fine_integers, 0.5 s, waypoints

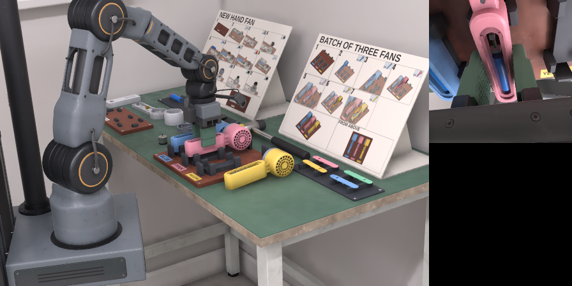R 367 238 69, 0 0 -100, 36 -93 0, 26. Base. Camera 156 -1458 688, 13 93 -35, 99 -16 -6
36725,23776,6872,30840,5771,48,2633,0,0,0

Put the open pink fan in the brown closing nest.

36724,23786,5763,30839,5770,48,4433,4,0,0
